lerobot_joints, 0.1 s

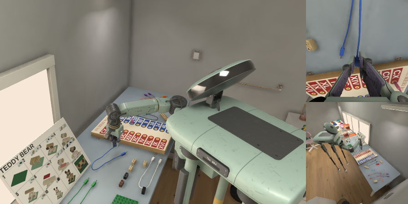R joints 40 101 -87 114 -87 95 -40, 681 100 842, 12 -15 -98, 91 41 5, 11. Torso joints 595. Base. Camera -331 706 1749, 67 -57 -47, -61 -79 7
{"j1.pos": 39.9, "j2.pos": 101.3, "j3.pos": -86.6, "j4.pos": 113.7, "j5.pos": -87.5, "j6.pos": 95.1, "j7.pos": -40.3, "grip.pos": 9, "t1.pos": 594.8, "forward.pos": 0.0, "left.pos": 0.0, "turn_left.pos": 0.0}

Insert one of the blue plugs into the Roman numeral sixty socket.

{"j1.pos": 45.4, "j2.pos": 100.2, "j3.pos": -79.3, "j4.pos": 111.7, "j5.pos": -83.5, "j6.pos": 94.3, "j7.pos": -41.9, "grip.pos": 0, "t1.pos": 594.9, "forward.pos": -0.1, "left.pos": 0.0, "turn_left.pos": 0.0}
